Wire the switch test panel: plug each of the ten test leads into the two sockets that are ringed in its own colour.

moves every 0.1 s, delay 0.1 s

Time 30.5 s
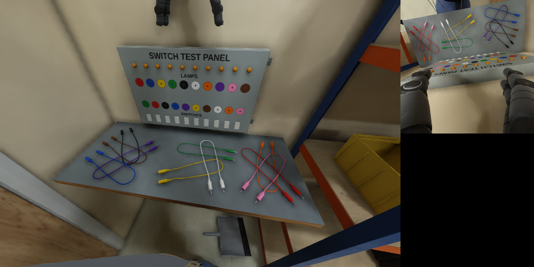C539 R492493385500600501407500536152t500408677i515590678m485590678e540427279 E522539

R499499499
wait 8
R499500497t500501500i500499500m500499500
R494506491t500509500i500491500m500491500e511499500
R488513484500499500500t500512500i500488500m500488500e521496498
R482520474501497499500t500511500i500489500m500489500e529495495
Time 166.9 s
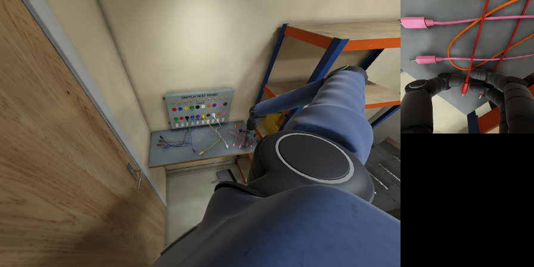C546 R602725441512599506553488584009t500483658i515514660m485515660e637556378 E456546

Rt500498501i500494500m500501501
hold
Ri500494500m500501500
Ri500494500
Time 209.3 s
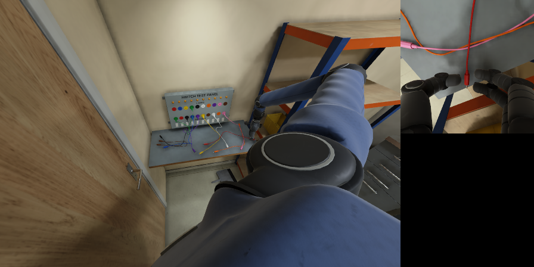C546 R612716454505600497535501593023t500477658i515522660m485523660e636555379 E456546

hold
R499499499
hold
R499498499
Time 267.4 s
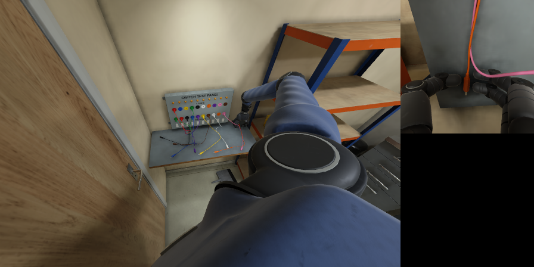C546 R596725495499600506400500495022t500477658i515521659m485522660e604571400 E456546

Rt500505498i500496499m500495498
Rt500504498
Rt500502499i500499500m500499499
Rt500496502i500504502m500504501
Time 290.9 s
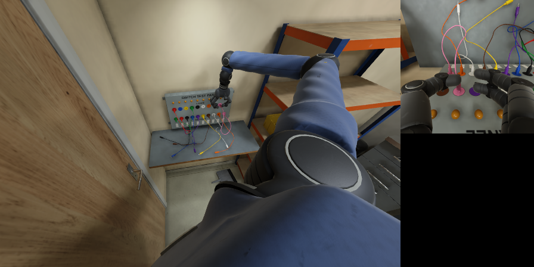C546 R534652475497599513401499488023t500477658i515522660m485523659e618550394 E456546

R444494473499494499500e474495517
R443495476499488500500e470496517
R443496479498484500500
R443496482498481500500
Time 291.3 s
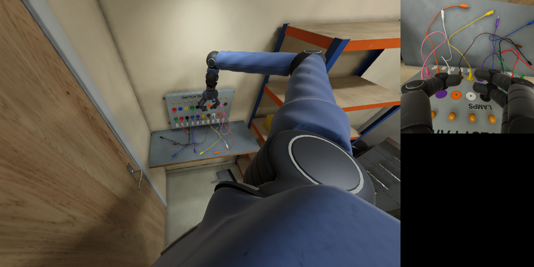C546 R513651465497599512403500475023t500477658i515522660m485522659e609549399 E456546

R442498485498478500500
R441498486498476500500
R441498486499475500500
R441498487499475499500
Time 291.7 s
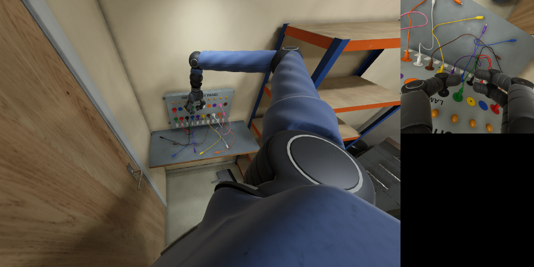C546 R487651459494600508417500444023t500477658i515522660m485522659e592548408 E456546

R441498487499476499500e448490516
R441499486499477500500e446474513
R442500488499479500500e444474511
R443503490500481499500e441490510
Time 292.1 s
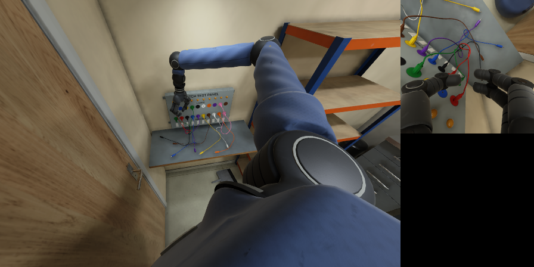C546 R461650453494600504442500418023t500477658i515522660m485522659e570541414 E456546

R444513493500486499500e441503508
R446524497500491500500e441511505
R449529502500495501500
R453533504
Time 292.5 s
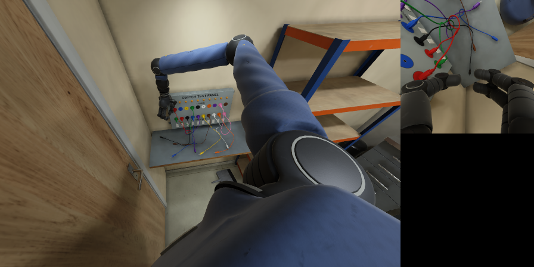C546 R437659452495600502459500409023t500477658i515522660m485522659e544540418 E456546

R459540504
R465545504
R476552503e462533496
R486556503e470534495
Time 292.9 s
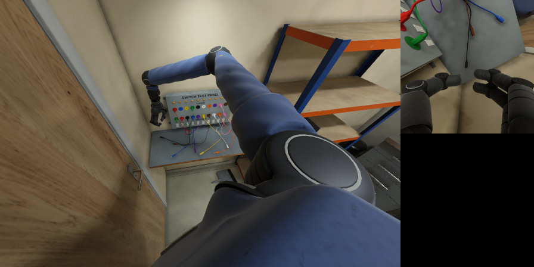C546 R420678454495600501460499408023t500477658i515522660m485522659e522551417 E456546

R494557503
R499556502
R501550501
R501543501
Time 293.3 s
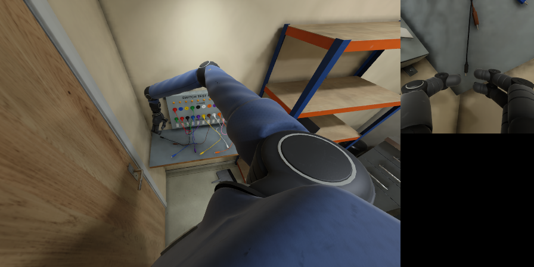C546 R417703455495600501460499408023t500477658i515522660m485522659e512565414 E456546

R501531500
R501521499
R501511499
R501504498
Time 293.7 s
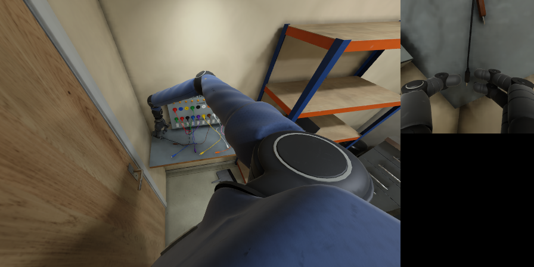C546 R417716456494600502460499408023t500477658i515522660m485522659e508574412 E456546

hold
hold
hold
R501508497e491507497
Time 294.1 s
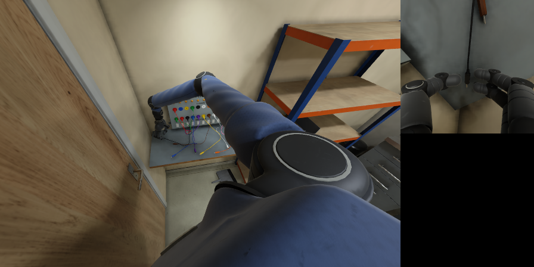C546 R417717456494600502460500408023t500477658i515522660m485522659e508575412 E456546

R502516495500501500500
R502517496
R502513499t500503500i500496500m500497500
R501507499t500504500i500495500m500496500
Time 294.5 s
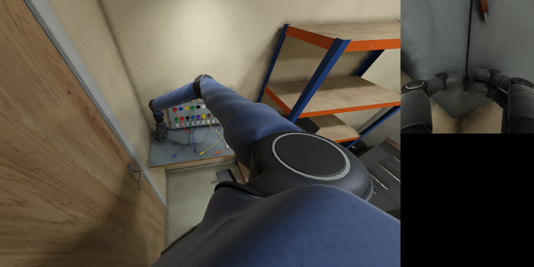C546 R417724455494600502459499409022t500477658i515522660m485522659e506579410 E456546

R501502498
Rt500503500i500495500m500496500
Rt500503501i500496501m500496501
Ri500496501m500496501
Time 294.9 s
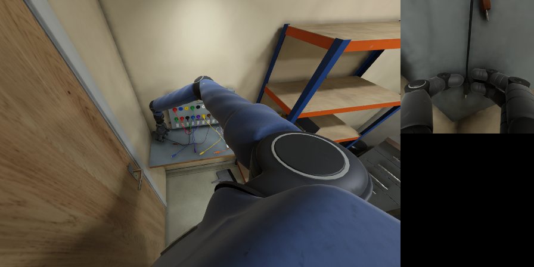C546 R417725455494600502459499409013t500481658i515516659m485518659e506580410 E456546

Rt500503500i500496500m500496500
Rt500504500i500495500m500495500
Rt500504500i500495500m500495500
Rt500499500i500496501m500500499
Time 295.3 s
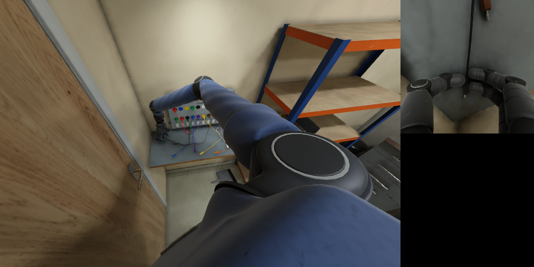C546 R417725455494600502459499409005t500485659i515511660m485514660e506580410 E456546

Ri500495500m500501499
Ri500495500
Ri500495500
Rt500501500i500501500
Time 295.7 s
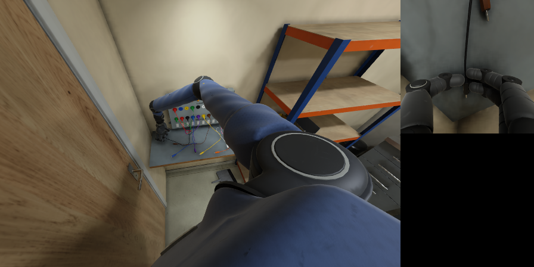C546 R417725455494600502459499409005t500483659i515506660m485515660e506580410 E456546

Rt500509496i500496497m500493497
Rt500516491i500490493m500487494
Rt500519488i500486491m500484491
Rt500514492i500489494m500487494
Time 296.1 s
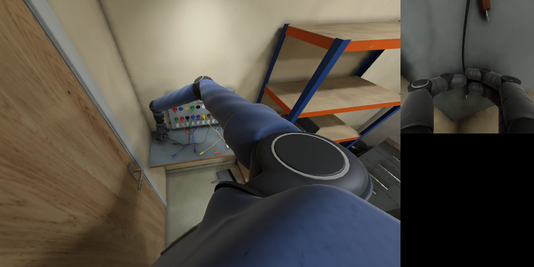C546 R417725455494600502459499409000t500487657i515504658m485513659e506580410 E456546

Rt500511494i500492496m500490495
R500497498t500508496i500495498m500492497
R500491498t500509495i500493496m500491496
R500483499i500494496
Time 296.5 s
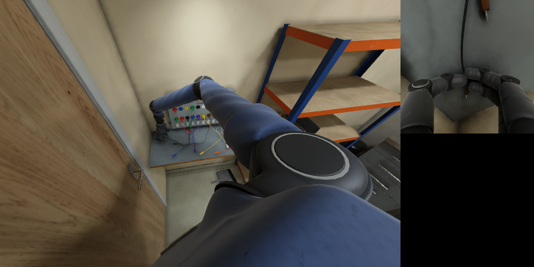C546 R417725455494600502459499409000t500487658i515504659m485513660e506580410 E456546

R501471498t500509495m500491496
R501459496
R503449492t500510495i500493496m500490496e511471508
R507443489t500512493i500491495m500489495
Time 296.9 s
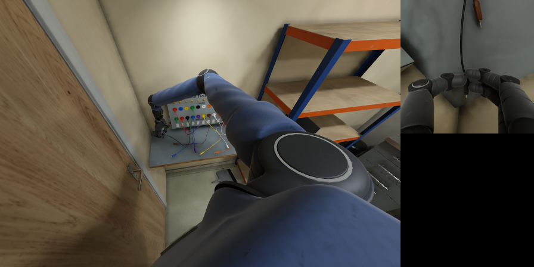C546 R418711454494600503459500409000t500487658i515504659m485513660e511573413 E456546

R511442485t500514492i500489494m500487494
R516444482t500516490i500488492m500485492
R524448479i500487492
R532453478t500514491i500489493m500487493
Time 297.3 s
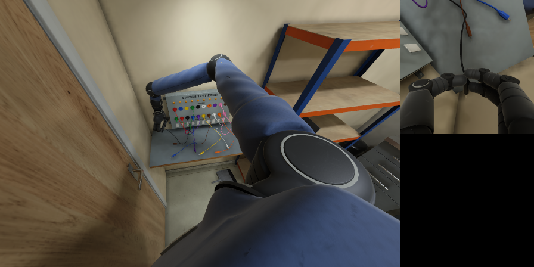C546 R425684447493600503459500409000t500488658i515504659m485513660e529555417 E456546

R538457478t500512493i500491495m500488495
R542460478t500510494i500493496m500490495
R543463479t500507496i500494497m500492497
R544465481t500505497i500496498m500494497e545479496
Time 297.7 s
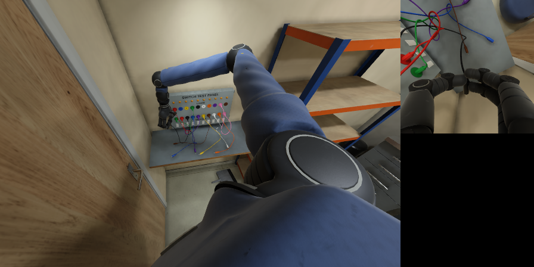C546 R440669439493600503459500409000t500487659i515504660m485513661e545549418 E456546

R548468489t500503498i500498499m500496498
R552472498499501499500
R554481508498511499500
R551485516497524499500i500497498m500495498
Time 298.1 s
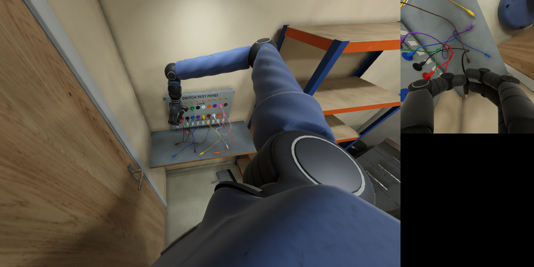C546 R462658437493600503456500410000t500486659i515504661m485513661e568543415 E456546

R547489517497535500500t500505498
R542491517497541500500t500505497i500496497m500494497e534503489
R540492519497543501500t500506497e530502489
R540493523498542501500t500504498i500497498m500495498
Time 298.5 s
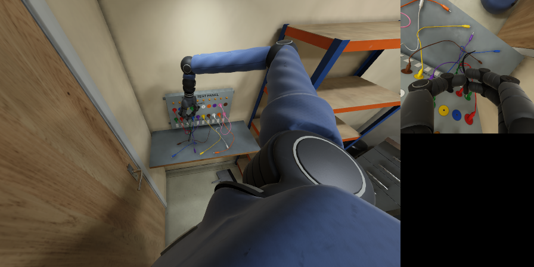C546 R481653445493600502416495446000t500487659i515504660m485513661e586543410 E456546

R539501529498530501500
R534509534499516501500
R521513534500507500500
R508516530
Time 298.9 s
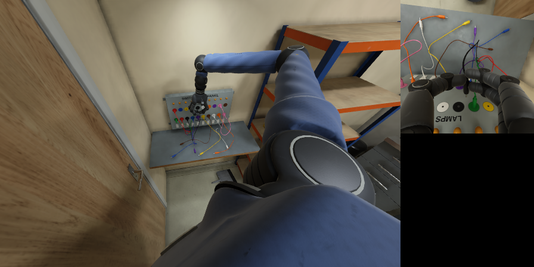C546 R497656459492600502402492482000t500486659i515504660m485513661e596547406 E456546

R500515522
R498510514
R498505507
R499501502
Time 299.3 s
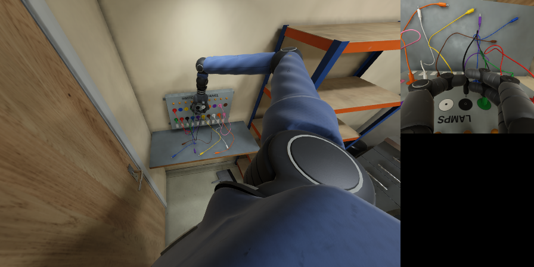C546 R498663468493600501402493483000t500486659i515504660m485513661e592549407 E456546

R500499499
hold
hold
hold
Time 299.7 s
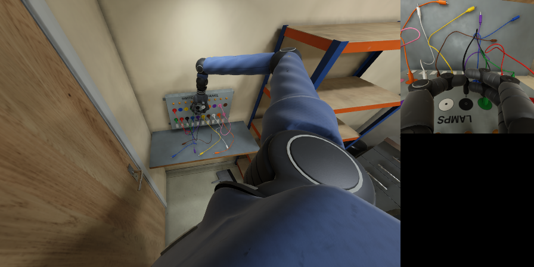C546 R498663469492600502402493483000t500486659i515504660m485513661e591549408 E456546

hold
R498498502500502500500e495507502
R497498506500504500500
R497498509500503500500
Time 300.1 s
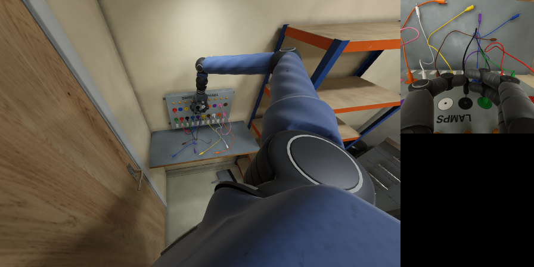C546 R497662470493600502401493485000t500486659i515504660m485513661e591548408 E456546

R497498510500502500500
R499500507
R499500504
R499500502
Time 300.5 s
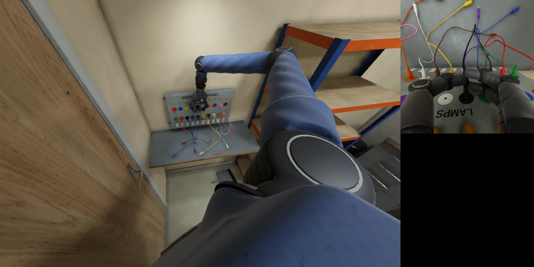C546 R497662474493600502401493487000t500486659i515504660m485513661e588549409 E456546

R499500501501500500500
R499499502
R499498503t500505497
Rt500506497i500496498m500494497
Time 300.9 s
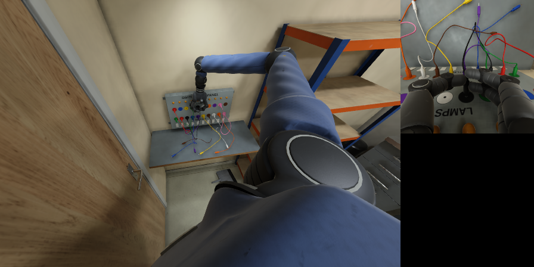C546 R496663476493600503401493487000t500486659i515504660m485513661e587549410 E456546

R500498501
Rt500507496i500495497
Rm500493496
hold
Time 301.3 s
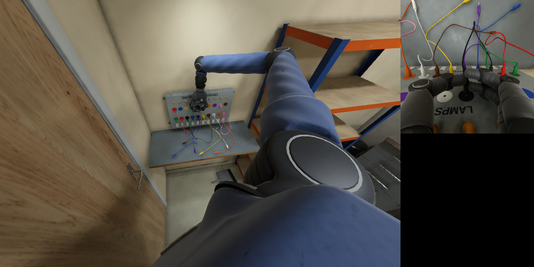C546 R496663476493600503401493487000t500487659i515504660m485513661e587549410 E456546

R500497500t500508495i500494496m500492496
R499497502
R498497504
R498498505
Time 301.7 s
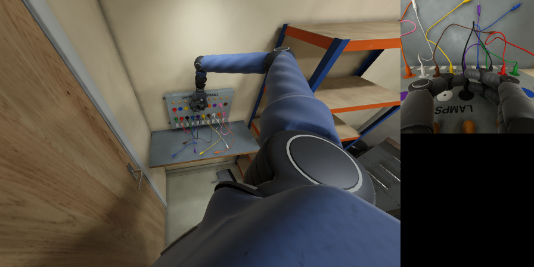C546 R496662477493600503401493487000t500487659i515504660m485513661e586549410 E456546

R499498507
R499498508
R498498508
R498498509
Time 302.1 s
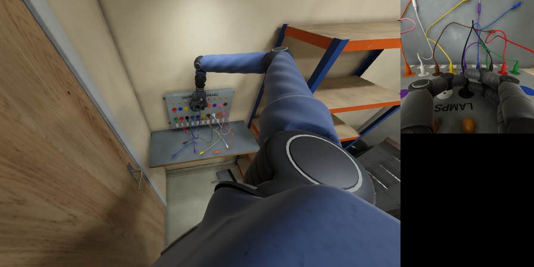C546 R495662479493600503401493487000t500487659i515504660m485513661e585550411 E456546

R498498511t500510495i500494496m500491496
R497498512
R497498513t500511494i500493496m500490495
R497497513
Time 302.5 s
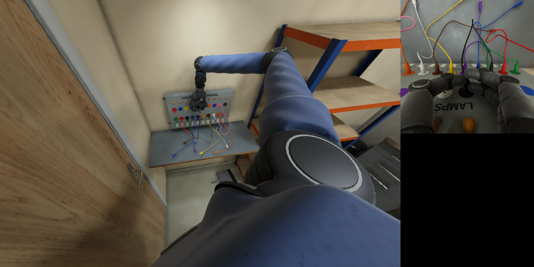C546 R495663481493600504401493486000t500487659i515504660m485513661e584550413 E456546

R497496513t500509495i500494496m500491496
Rt500507496i500496497m500493497
Rt500504498i500498498m500495498
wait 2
R498497508t500504498i500498498m500496498
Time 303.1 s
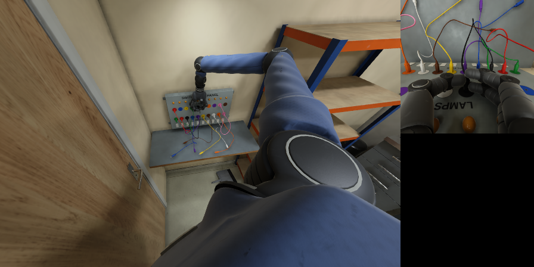C546 R495663481493600505401493485000t500486659i515504661m485513661e584550412 E456546

R498497505t500499498i500505499m500501498
R499498503t500493500i500514500m500506499
R499498501t500491500i500515500m500508500
R500497499497502500500t500491500i500515500m500509500
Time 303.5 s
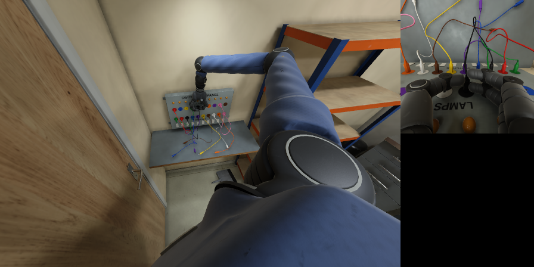C546 R496663480492600505401493485008t500483658i515512660m485515660e585550411 E456546

R499495497t500495500i500508500m500509500
R500489491t500499500i500503500m500508500
R500482482
R498481467498500499500m500501500
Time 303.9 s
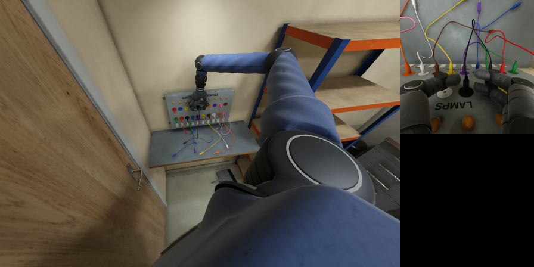C546 R496660475492600504401492487024t500476659i515522660m485525660e589549408 E456546

R493485454498496499500m500498500e508494496
R487496445496484498500m500497500
R480507443493472497500
R476515445491463495500
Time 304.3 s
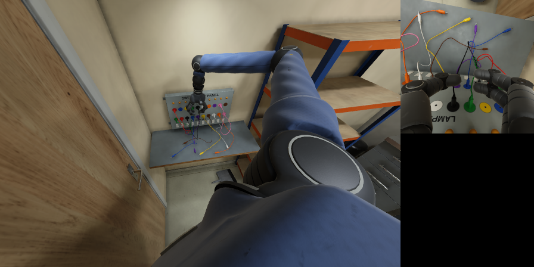C546 R492657457494600499405494471023t500477659i515522660m485523660e591548408 E456546

R475519447491457493500e457500515
R477524451492455491500
R479529455494454490500
R480535460495454490500
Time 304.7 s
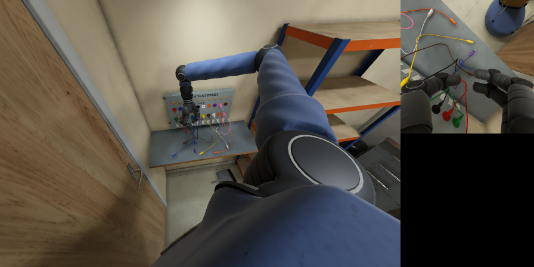C546 R482667435510599489440497420023t500477659i515522660m485522660e575548413 E456546

R481541464497455489500
R484546470500459490500e430502508
R487549474501462491500e432502504
R491549480502469493500e442509501
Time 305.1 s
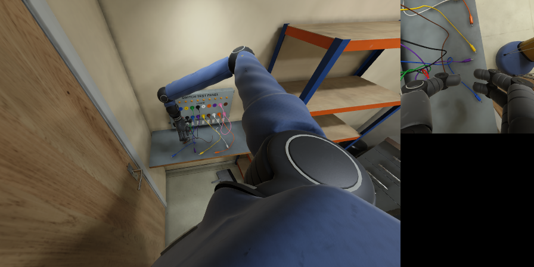C546 R476686421530595500502499400023t500477659i515522660m485522660e547551418 E456546

R496551486502478495500e458520498
R500544493501488498500e477523498
R501534498
R501523508500499501500
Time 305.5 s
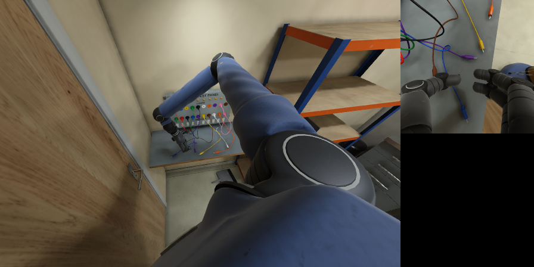C546 R475706417536593511530499405023t500477659i515521660m485522660e528556417 E456546

R497507520
R494501526
R494501529
R494502529
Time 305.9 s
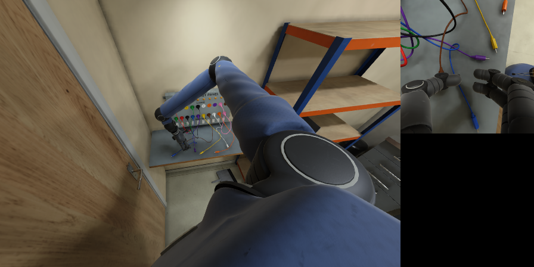C546 R473711426535593510531499405023t500477659i515521660m485522660e525560417 E456546

R495502529
R496501525e491503498
R497501520e491502498
R497501512
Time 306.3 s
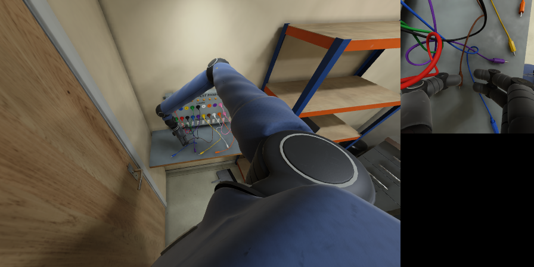C546 R471714439535593510530499405023t500477659i515521660m485522660e523563416 E456546

R499501504
hold
hold
hold
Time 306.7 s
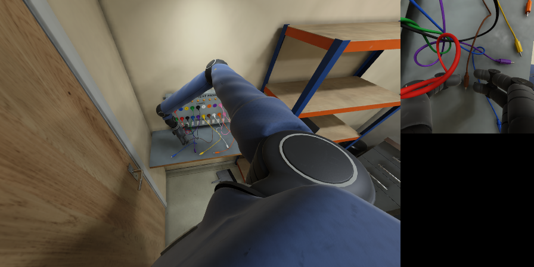C546 R470714441535593511531499405023t500477659i515522660m485522660e521563416 E456546

R501507500500501503500
R502516501499501505500
R504518501499501504500
R503513501e504516499
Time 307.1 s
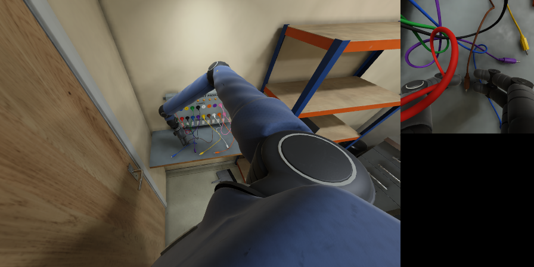C546 R471720442531595509529500404023t500477659i515522660m485522660e524566416 E456546

R502507500e503513499
hold
hold
Rt500504500i500496500m500496500
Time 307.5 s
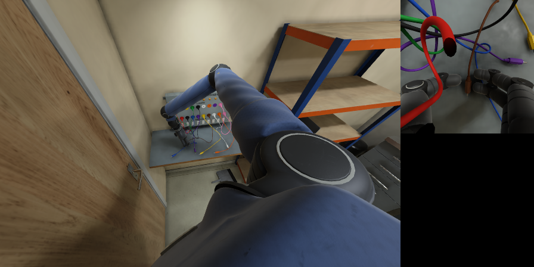C546 R471722442530595509529500404023t500477659i515522660m485522660e526568416 E456546

Ri500495500
Rt500504500i500495500m500495500
Rt500504500i500495500m500495500
Ri500495500m500495500
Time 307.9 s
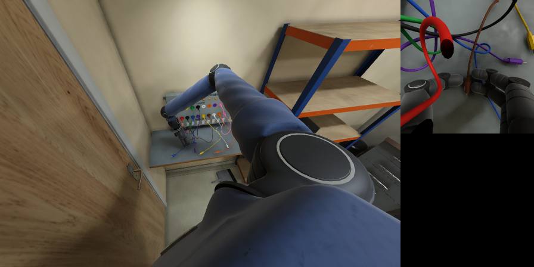C546 R471722442530595509529500404014t500481659i515517660m485518660e526568416 E456546

Rt500503500i500495500m500495500
Rt500504500i500495500m500495500
Rt500499500i500495500m500501500
Ri500495500
